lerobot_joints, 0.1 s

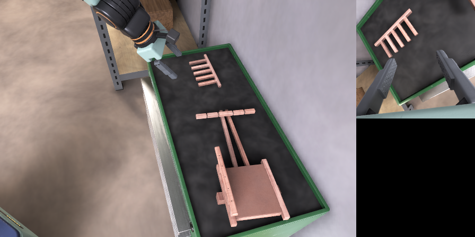R joints -8 97 -41 72 -55 -12 -30, 669 -271 92, 38 -40 -83, -91 -33 -26, 64. Torso joints 25. Camera 202 -554 584, 51 30 -81, 51 -86 -1
{"j1.pos": -7.5, "j2.pos": 97.0, "j3.pos": -40.7, "j4.pos": 71.5, "j5.pos": -55.1, "j6.pos": -12.3, "j7.pos": -30.4, "grip.pos": 80, "t1.pos": 24.7}

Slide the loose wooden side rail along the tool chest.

{"j1.pos": -9.1, "j2.pos": 107.6, "j3.pos": -51.1, "j4.pos": 60.7, "j5.pos": -52.4, "j6.pos": -11.2, "j7.pos": -36.9, "grip.pos": 80, "t1.pos": 24.7}
